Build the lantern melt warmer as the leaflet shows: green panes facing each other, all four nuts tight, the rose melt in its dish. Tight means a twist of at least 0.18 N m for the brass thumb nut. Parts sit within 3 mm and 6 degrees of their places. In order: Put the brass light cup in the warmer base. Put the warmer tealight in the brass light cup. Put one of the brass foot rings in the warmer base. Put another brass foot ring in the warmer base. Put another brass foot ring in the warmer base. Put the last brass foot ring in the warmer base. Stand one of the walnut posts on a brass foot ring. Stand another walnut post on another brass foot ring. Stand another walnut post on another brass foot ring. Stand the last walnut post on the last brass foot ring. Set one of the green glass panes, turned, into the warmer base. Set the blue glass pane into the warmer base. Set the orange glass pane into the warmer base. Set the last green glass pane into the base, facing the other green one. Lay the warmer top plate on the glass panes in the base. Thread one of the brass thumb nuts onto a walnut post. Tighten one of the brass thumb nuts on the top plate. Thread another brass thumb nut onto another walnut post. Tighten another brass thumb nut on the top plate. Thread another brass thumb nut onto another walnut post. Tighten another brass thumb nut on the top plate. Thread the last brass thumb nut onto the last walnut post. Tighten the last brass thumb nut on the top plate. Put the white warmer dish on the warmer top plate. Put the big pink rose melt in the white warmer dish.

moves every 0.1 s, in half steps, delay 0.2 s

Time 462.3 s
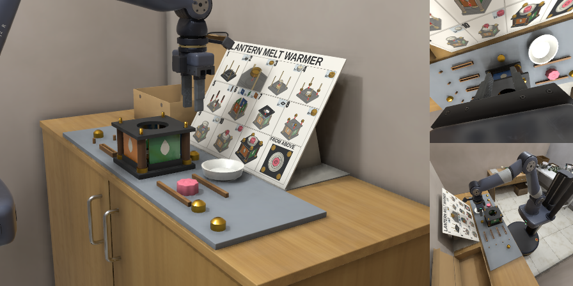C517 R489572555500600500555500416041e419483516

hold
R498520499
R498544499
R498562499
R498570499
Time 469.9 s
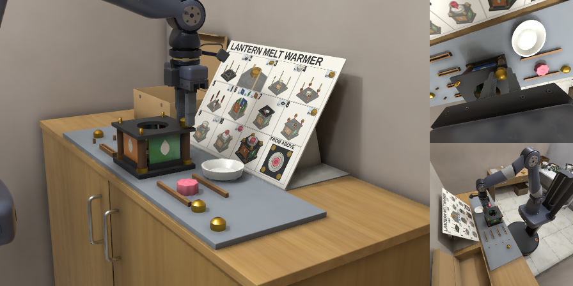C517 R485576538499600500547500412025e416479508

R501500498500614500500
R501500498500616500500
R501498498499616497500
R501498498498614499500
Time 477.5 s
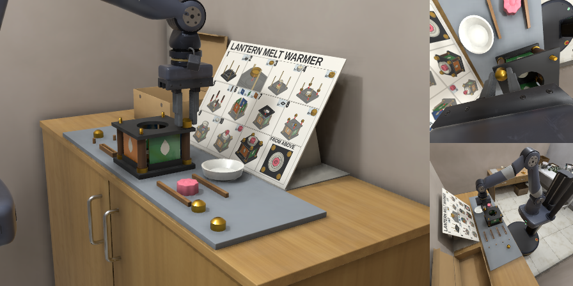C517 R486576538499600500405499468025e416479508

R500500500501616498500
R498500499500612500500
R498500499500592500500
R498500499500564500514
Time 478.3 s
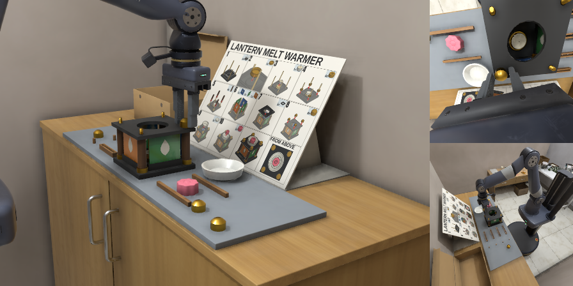C517 R486577538499600500433499574034e416479508

R499498497500476500500
R499498497500450500500
R498498499502420501500
R498498499502396501500
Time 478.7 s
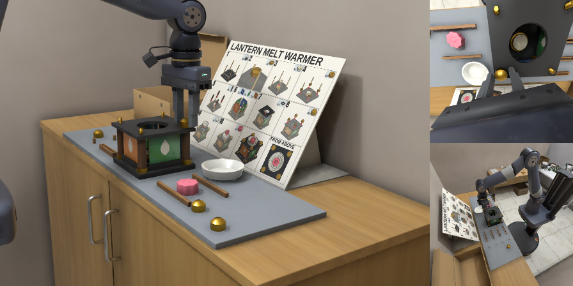C517 R486577538499600500421499561034e416479509

R499500497500388500500
R499500497500384500500
R498498499500384500500
R500498500500384500500
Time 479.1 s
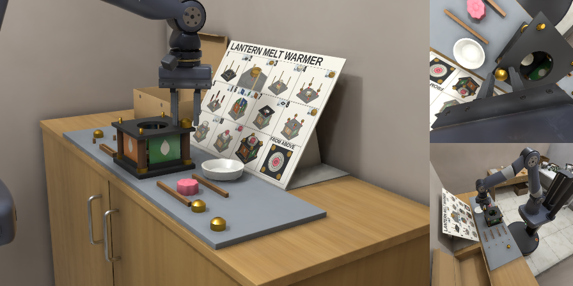C517 R486577538499600500401499484034e416479508

R500500500500384500500
R499500497500384500500
R499498497500386500500
R499498497500386500500
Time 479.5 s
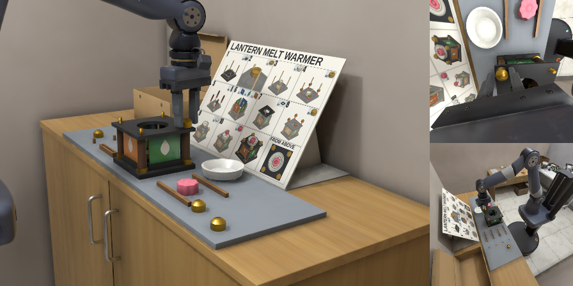C517 R486577538499600500448499414034e416479508

R498500499499386502500
R498500499499384502500
R500498500500384500500
R499498497500382500500
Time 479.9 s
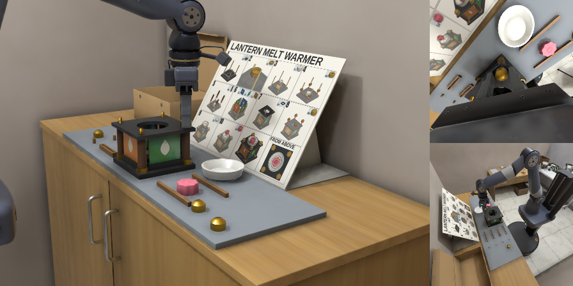C517 R486577538499600500531500405034e416479508

R499498497500386500500
R498500499500386500500
R498500499500384500500
R498498499499386502500
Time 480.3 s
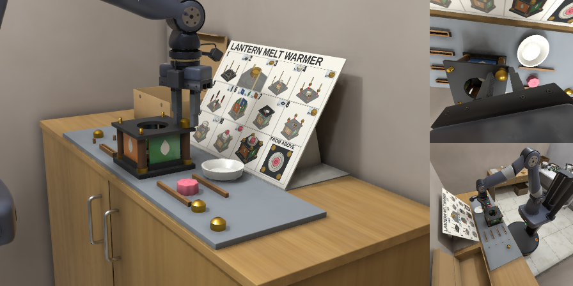C517 R486577538500600500593500462034e416479508

R501498498500384500500
R501500498500384500500
R499498497500384500500
R498498499500386500500
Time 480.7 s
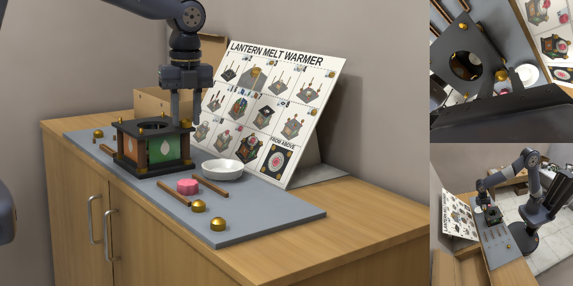C517 R486577538499600500593501536034e416479508

R498498499500386500500
R498500499500390500500
R498500499500408500500
R499500497500434500480
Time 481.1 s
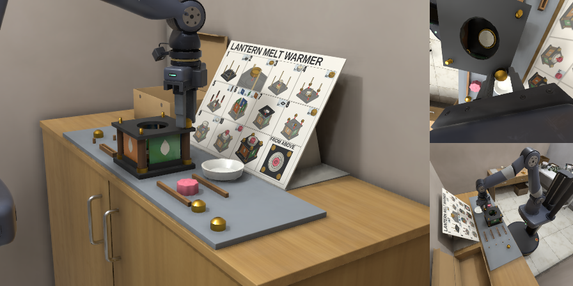C517 R486576538499600500524500597034e416479508

R499498497500464500500
hold
R500498500
hold
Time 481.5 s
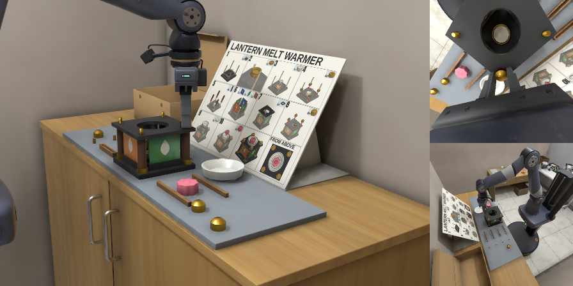C517 R486577538499600500492500600026e416479508

hold
R500498500500524500500
R500498500500552500500
R500498500500582500500
R500498500501604498500
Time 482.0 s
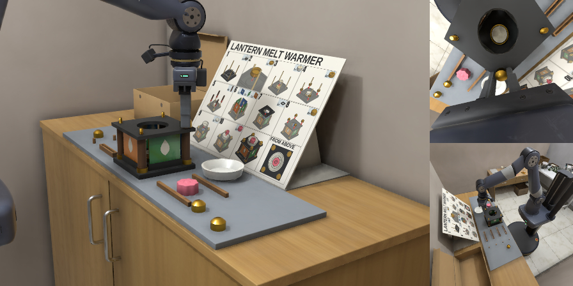C517 R486577538499600500511500599026e416479508

R500498500501614498500
R500498500500614500500
R500498500500614500500
R500498500501614498500
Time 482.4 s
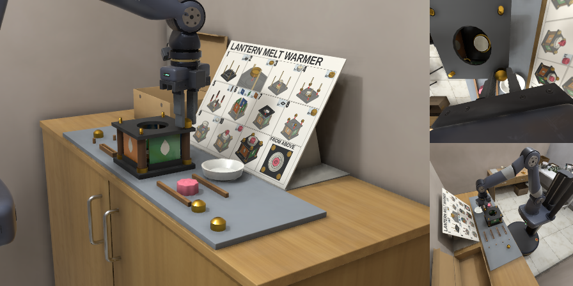C517 R486577538499600500580501560026e416479508

R500498500501616498500
R500498500500616500500
R500498500500616500500
R498498499501616498500
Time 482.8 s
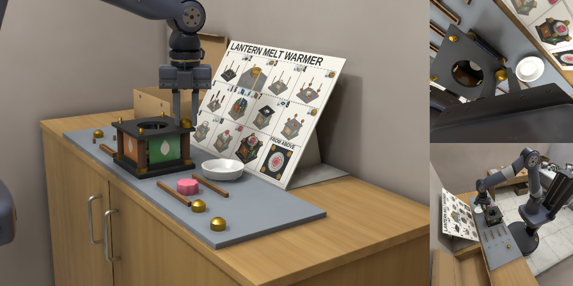C517 R486577538499600500599501489026e416479508

R498498499501616498500
R498498499501614498500
R498498499500614500500
R498498499500616500500
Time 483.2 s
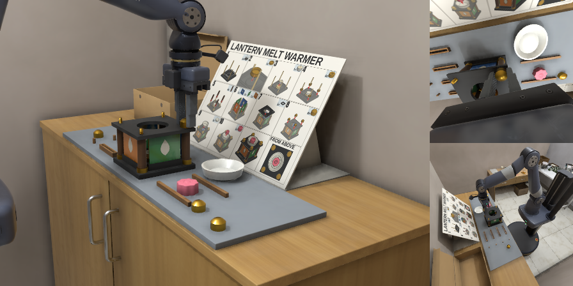C517 R486577538499600500547500412026e416479508

R498498499500616500500
R498498499500614500500
R498498499500616500500
R498498499500614500500
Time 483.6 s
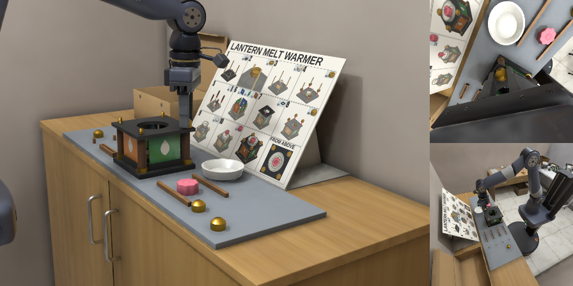C517 R486577538499600500473500404026e416479508

R498498499500616500500
R500498500500616500500
R500498500498614499500
R500498500498616499500
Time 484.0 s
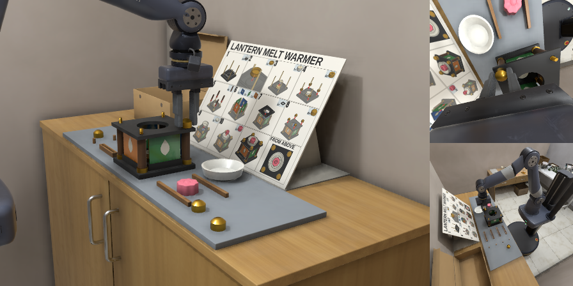C517 R486577538499600500405499468026e416479508

R499498502501616498500
R499498502501612498500
R500498500501590498500
R500498500501564498514
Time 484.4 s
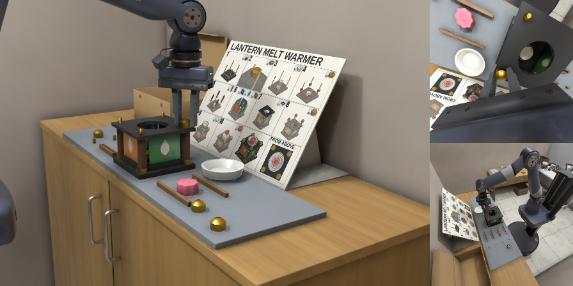C517 R486577538499600500414499550026e416479508

R500498500500536500508
hold
R498500499
R498500499501496498500
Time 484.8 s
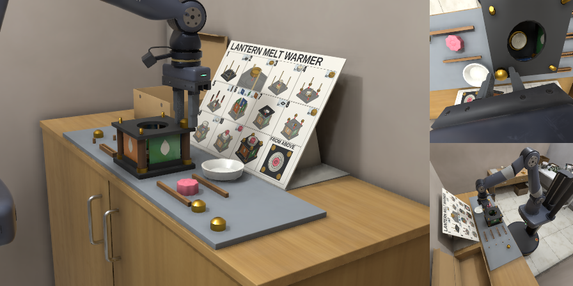C517 R486577538498600500433499574034e416479508

R499498497501476498500
R499498497500452500500
R498500499500424500500
R498500499500400500500
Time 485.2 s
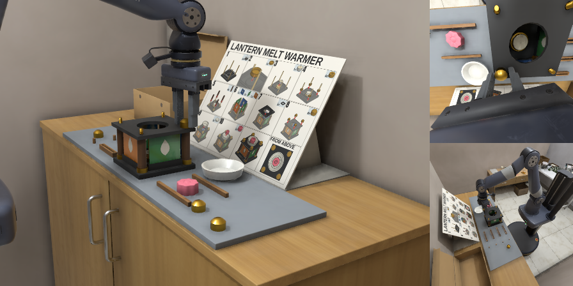C517 R486577538499600500421499561034e416479508

R499498497500390500500
R499498497500388500500
R498498499500390500500
R498500499500388500500
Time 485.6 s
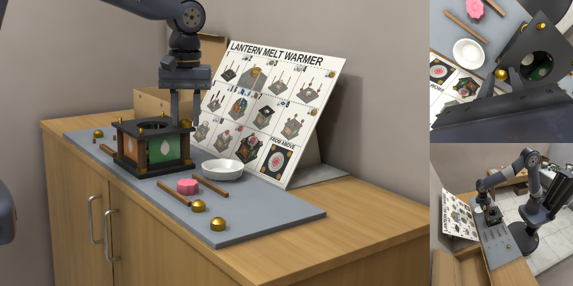C517 R486577538499600500400499497034e416479508

R501500498500388500500
R501498498500388500500
R498498499500388500500
R498498499500388500500
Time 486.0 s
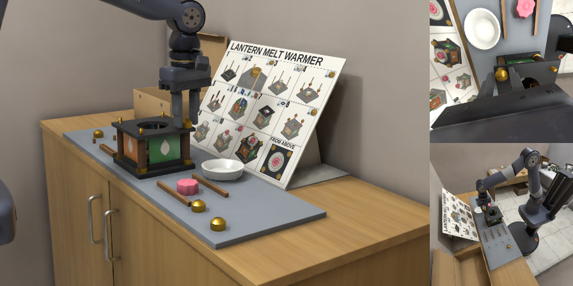C517 R486577538499600500435500424034e416479508

R498500499499388502500
R499500497499390502500
R499500497500388500500
R499498497500388500500
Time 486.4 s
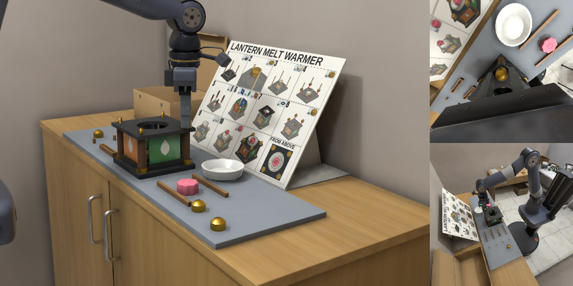C517 R486577538499600500513500401034e416479508

R500498500500388500500
R500498500500390500500
R498500499500388500500
R498498499500390500500
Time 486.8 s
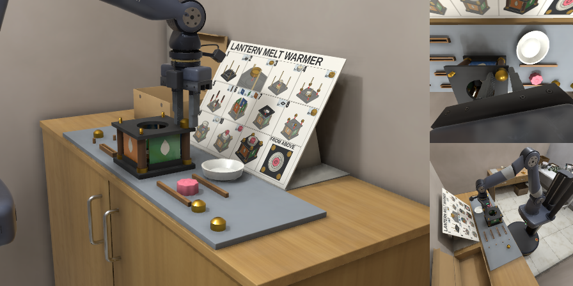C517 R486577538499600500582501443034e416479508

R498498499500412500500
R499498497500438500480
R499500497500466500500
hold
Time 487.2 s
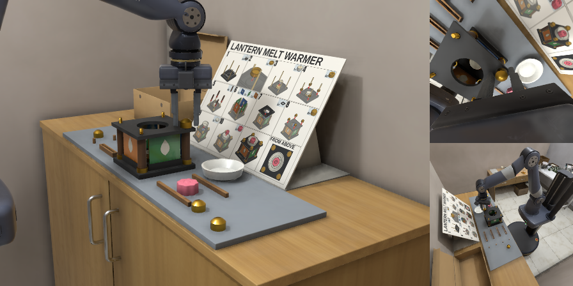C517 R486577538499600500599501516033e416479508

hold
hold
hold
R500500500500522500500
R500500500500548500500
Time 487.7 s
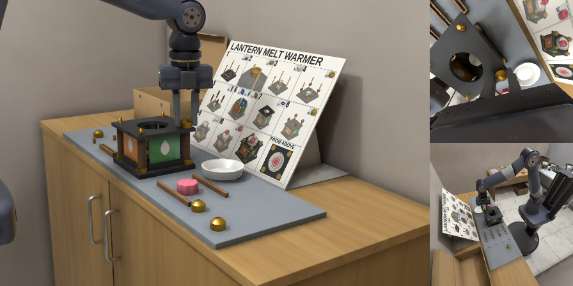C517 R486577538499600500598501521026e416479508

R498500499500576500500
R498500499500596500500
R498500499500604500500
R498500499501604498500
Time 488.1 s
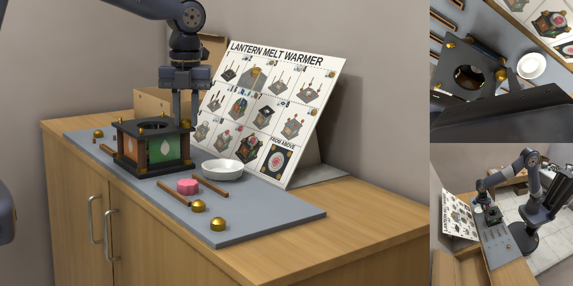C517 R486577538499600500595501469026e416479508

R498500499501606498500
R498500499500606500500
R498500499500606500500
R498500499500608500500
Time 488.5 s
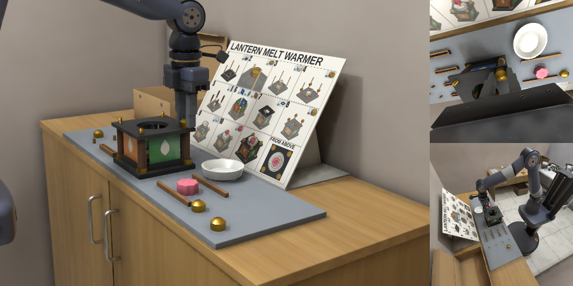C517 R486577538499600500545500411026e416479508

R498500499500608500500
R498500499500604500500
R498500499500600500500
R497500501500592500500
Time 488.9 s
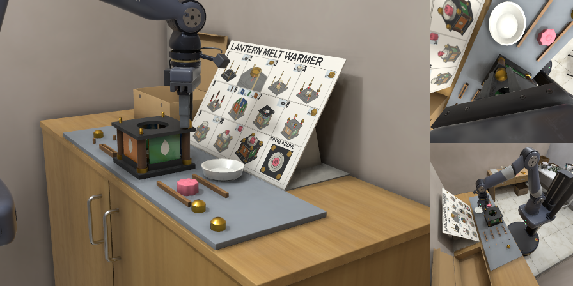C517 R486577538499600500468500405026e416479508

R498500499500578500500
R500500500501564498500
R501500498500538500500
R501500498500514500500
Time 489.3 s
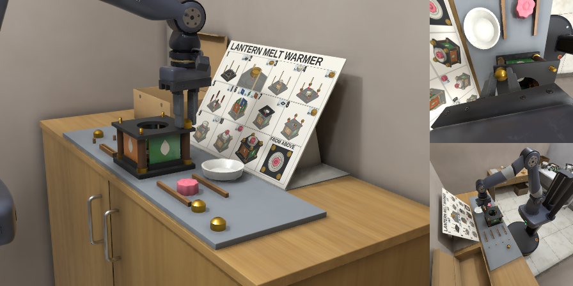C517 R485577538499600500421499439025e416479508

hold
hold
R500498500501534498500
R500498500501564498500
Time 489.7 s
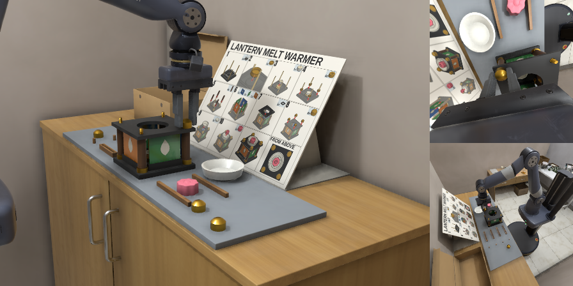C517 R485577538499600500418499443025e416479508

R500498500500574500500
R499500497500570500500
R499500497500566500500
R498500499500562500500
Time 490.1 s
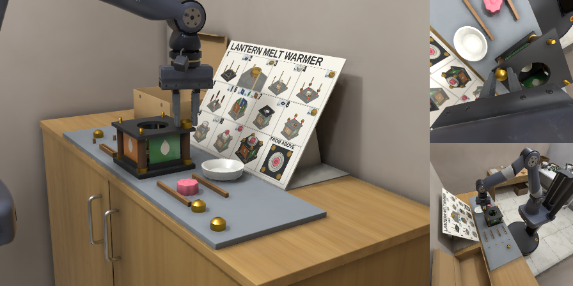C517 R486577538499600500401499483027e416479508

R498498499500556500500
R498498499500550500500
R499498497500532500500
hold
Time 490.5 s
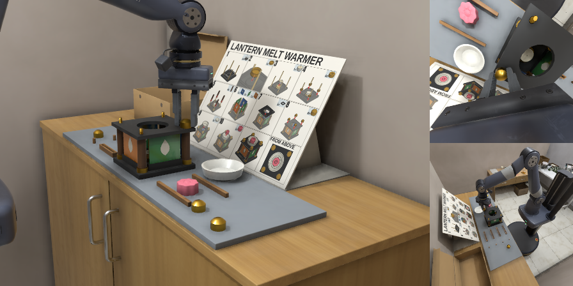C517 R486577538499600500405499530026e416479508

hold
hold
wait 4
R497498497500502500515
R497498497500502500514
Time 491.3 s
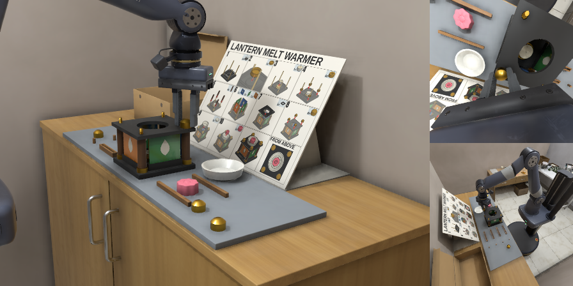C517 R486577538499600500406499535026e416479508

R499498497
hold
hold
hold
hold
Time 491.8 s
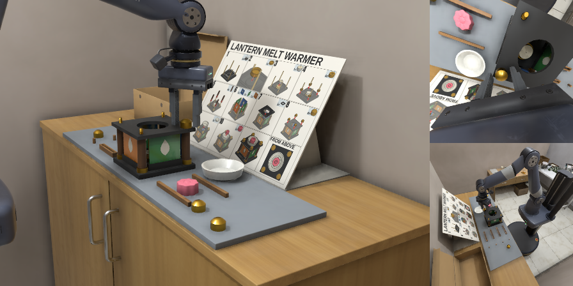C517 R486577538499600500407499536040e416479508

hold
R500500500
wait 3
R498478499
R498460495500498500500
R501458477500488500500
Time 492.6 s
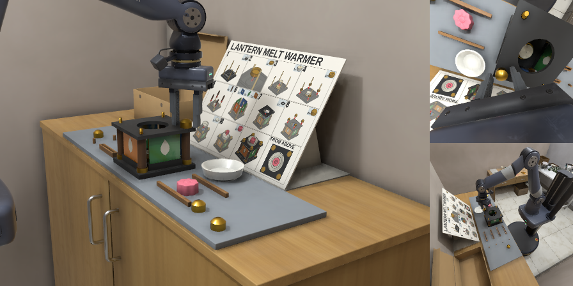C517 R486577538499600500407499536040e416479508

R505466452500472500505
R511488418500446500500
R515510393500420500500
R515524387500404500497
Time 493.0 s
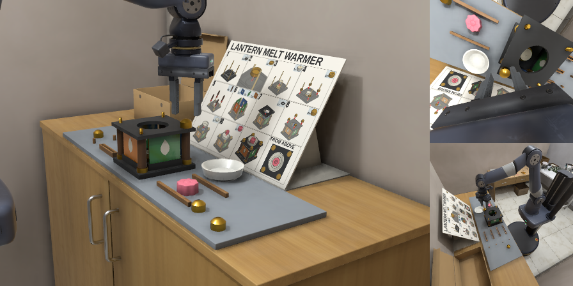C517 R487569531499600500402499521045e413476503

R515530393498400499500
R514536400498398499500
R513540401498396499500
R515546398498398499500
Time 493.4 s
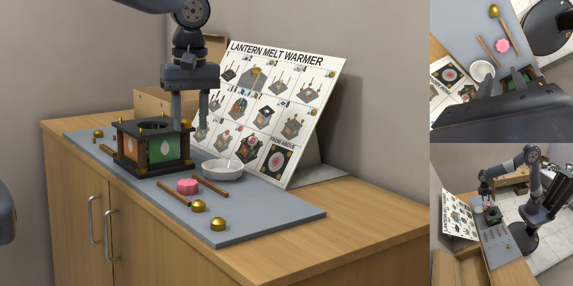C517 R490574508500600500412500453042e416477496

R514550400497408501500
R510548420497430501500
R507540442498454499500
R503528467500476500500
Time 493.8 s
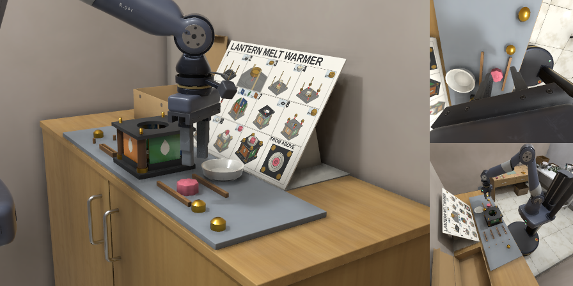C517 R493585486500600500464500407042e422480488

R500520485500490500500
R500510496
hold
hold
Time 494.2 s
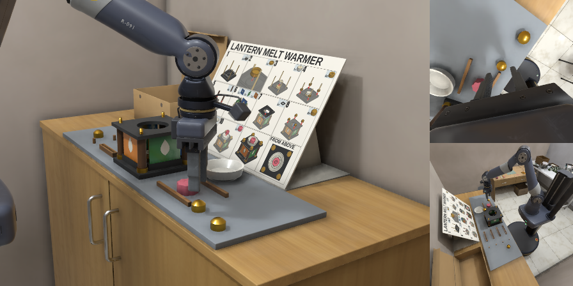C517 R494591480500600500479500402042e425482486

hold
hold
R500518500
R501536498
R501542498
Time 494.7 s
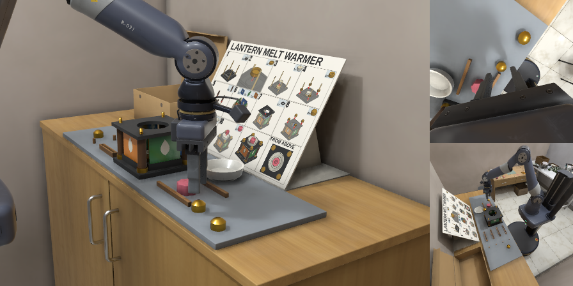C517 R494592480500600500479500402042e426482486

R498536499
R498526499
R500514500
hold
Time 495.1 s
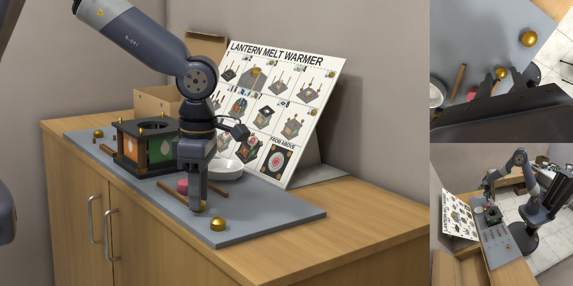C517 R494600480500600500479500402042e430485486

hold
R498498499500500500473
hold
hold
